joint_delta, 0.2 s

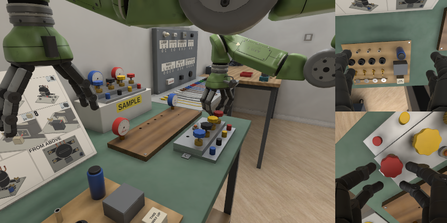R joints 3 -14 29 93 128 138 65, 422 -215 59, 0 0 -100, 51 86 0, 48, tips 18 -32 146, 18 32 146, -18 22 145, -18 -22 145. L joints 16 -2 72 40 124 142 -161, 529 323 193, 0 0 -100, 0 -100 0, 126, tips 18 74 147, 18 -74 147, -18 -74 147, -18 74 147. Torso joints 838. Base. Camera 156 473 323, 55 -76 -35, -81 -59 0

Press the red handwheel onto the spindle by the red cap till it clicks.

R498500502500497504499498t500501500i500499500m500508501r500493501 B500500500
